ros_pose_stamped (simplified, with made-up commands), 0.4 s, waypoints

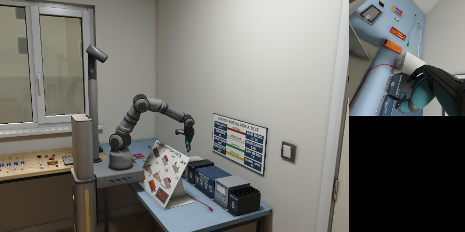R 471 -91 208, -7 -33 -94, 46 82 -33, 16, tips 14 20 90, 14 59 92, 5 37 62. Base. Camera -399 -1602 760, 44 88 -18, 89 -45 2
pose: {position: {x: 0.4714, y: -0.0915, z: 0.2084}, orientation: {x: 0.241, y: 0.955, z: -0.174, w: 0.005}}
gripper: {position: 0.0157}
thumb: {thumb_x: 0.0142, thumb_y: 0.0197, thumb_z: 0.0902}
index: {index_x: 0.0145, index_y: 0.0591, index_z: 0.0917}
middle: {middle_x: 0.0055, middle_y: 0.0369, middle_z: 0.0622}
base: {forward: 0.0000, left: 0.0000, turn_left: 0.000}

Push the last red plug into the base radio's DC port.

pose: {position: {x: 0.4640, y: -0.2040, z: 0.2626}, orientation: {x: 0.442, y: 0.881, z: -0.168, w: -0.028}}
gripper: {position: 0.0155}
thumb: {thumb_x: 0.0142, thumb_y: 0.0195, thumb_z: 0.0903}
index: {index_x: 0.0145, index_y: 0.0591, index_z: 0.0916}
middle: {middle_x: 0.0055, middle_y: 0.0367, middle_z: 0.0616}
